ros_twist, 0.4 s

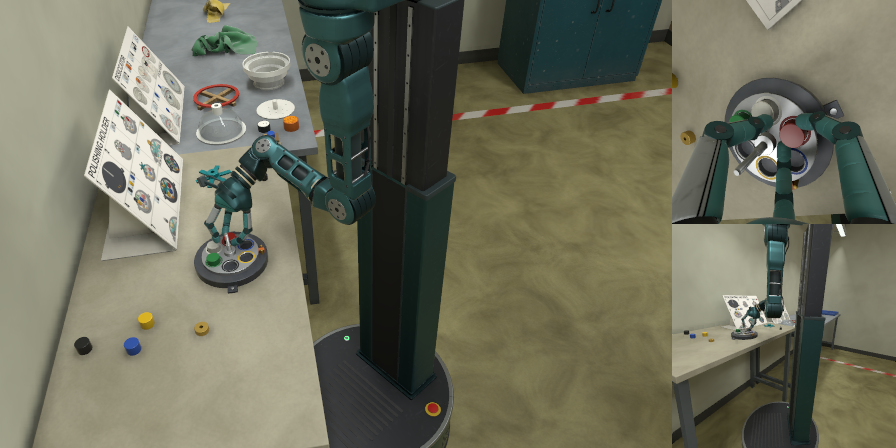R 254 -258 51, 37 -4 -93, -92 7 -37, 33, tips 0 -24 152, 22 13 153, -22 13 153. Base. Camera 761 757 1018, -50 -57 -65, -73 68 -4

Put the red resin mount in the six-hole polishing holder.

twist: {linear: {x: 0.000, y: 0.000, z: 0.000}, angular: {x: 0.00, y: 0.00, z: 0.00}}
gripper: {position: 0.038}
thumb: {thumb_x: 0.000, thumb_y: -0.020, thumb_z: 0.000}
index: {index_x: 0.022, index_y: 0.014, index_z: 0.000}
middle: {middle_x: -0.020, middle_y: 0.011, middle_z: -0.001}
cmd_vel: {linear: {x: 0.000, y: 0.000}, angular: {z: 0.000}}
